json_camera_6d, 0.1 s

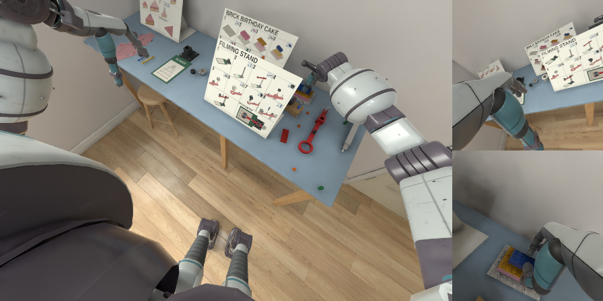R 443 -350 842, -10 34 94, 58 -74 33, 8, tips 24 37 134, 27 76 135, 9 56 78. L -306 -274 486, 0 41 91, -31 87 -39, 119, tips 21 14 152, 30 -130 154, 6 -130 154. Base. Camera 679, 0 -41 -91
{"right": {"position": [0.443, -0.350, 0.842], "rotation": [-0.807, -0.578, 0.125, 0.583, -0.743, 0.328], "gripper": 0.008, "thumb": [0.024, 0.037, 0.134], "index": [0.027, 0.076, 0.135], "middle": [0.009, 0.056, 0.078]}, "left": {"position": [-0.306, -0.274, 0.486], "rotation": [0.950, 0.284, -0.127, -0.311, 0.867, -0.388], "gripper": 0.119, "thumb": [0.021, 0.014, 0.152], "index": [0.030, -0.130, 0.154], "middle": [0.006, -0.130, 0.154]}, "base": [0.000, 0.000, 0.000]}

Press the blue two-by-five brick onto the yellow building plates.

{"right": {"position": [0.443, -0.345, 0.852], "rotation": [-0.807, -0.577, 0.126, 0.583, -0.742, 0.331], "gripper": 0.000, "thumb": [0.025, 0.047, 0.129], "index": [0.028, 0.067, 0.132], "middle": [0.009, 0.056, 0.078]}, "left": {"position": [-0.306, -0.275, 0.487], "rotation": [0.950, 0.284, -0.128, -0.311, 0.867, -0.390], "gripper": 0.119, "thumb": [0.021, 0.014, 0.152], "index": [0.030, -0.130, 0.154], "middle": [0.006, -0.130, 0.154]}, "base": [0.000, 0.000, 0.000]}
